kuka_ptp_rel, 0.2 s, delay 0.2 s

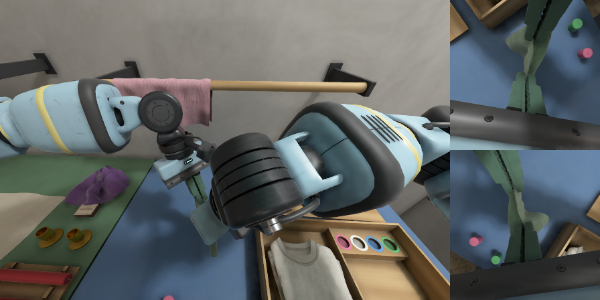R joints 128 17 -83 128 -99 89 71, 378 14 173, 32 19 -93, 63 -77 6, 2. L joints 134 32 -95 106 119 -78 -69, 430 59 171, -22 -26 -94, -64 76 -6, 3. Torso joints 365. Base. Head 0 38. Camera 215 0 479, 79 0 -61, 0 -100 0

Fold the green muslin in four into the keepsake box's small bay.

R: PTP_REL {A1 -0.64, A2 4.41, A3 1.46, A4 1.21, A5 1.53, A6 -1.82, A7 -10.85}
R: GRIP(0.0)
L: PTP_REL {A1 1.92, A2 -0.06, A3 -0.91, A4 2.31, A5 -1.88, A6 3.83, A7 9.62}
L: GRIP(5.5)
SET_torso({t1 1.2})
